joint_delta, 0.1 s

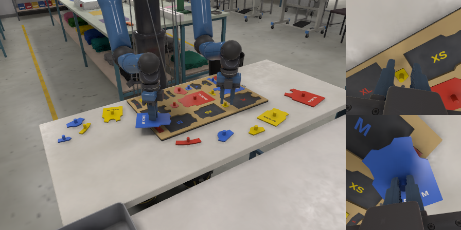R joints -9 13 97 -1 -110 -51, 502 -148 62, 0 -1 -100, 87 -50 0, 13. L joints -5 12 98 0 -110 -24, 500 179 62, 0 -1 -100, -48 -88 1, 30. Torso joints 746. Base. Camera 1391 -328 630, -81 24 -53, 31 95 -4

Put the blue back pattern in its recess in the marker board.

R455512483505506457487 L558537450495518420500 B500500500
